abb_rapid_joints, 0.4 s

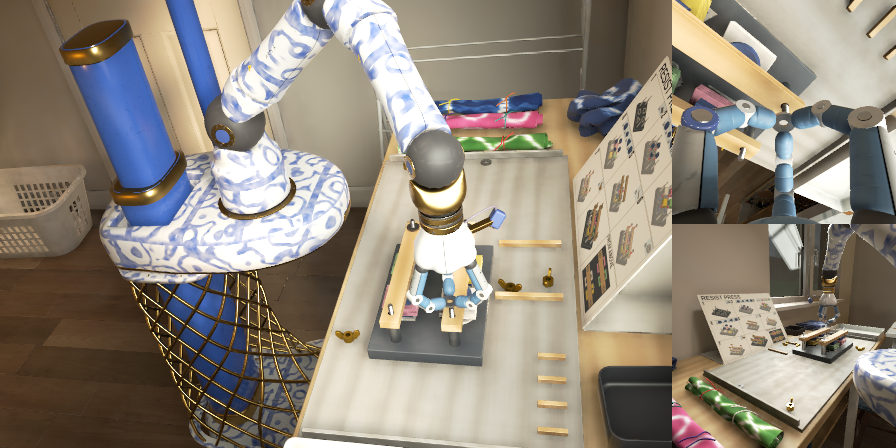R joints 6 43 -43 92 33 59 22, 473 -291 117, 0 0 -100, 16 -99 0, 18, tips 0 -17 132, 14 8 132, -14 8 132. Torso joints 521. Base. Camera 604 -1027 830, -29 76 -58, 96 23 -18
MoveAbsJ [5.8,42.8,-43.1,91.7,32.8,58.7,22.3], vmax, fine, tool0;
g_MoveTo 17.5;
Set_thumb [0.0,-17.3,132.0];
Set_index [14.4,8.0,132.3];
Set_middle [-14.3,8.2,132.4];
Set_torso [520.6];
Set_base [0.0,0.0,0.0];

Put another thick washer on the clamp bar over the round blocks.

MoveAbsJ [5.5,43.0,-43.3,91.8,32.7,58.2,22.6], vmax, fine, tool0;
g_MoveTo 2.9;
Set_thumb [0.0,-15.0,130.8];
Set_index [10.5,6.0,130.1];
Set_middle [-10.3,6.1,130.2];
Set_base [-0.2,-0.1,0.0];
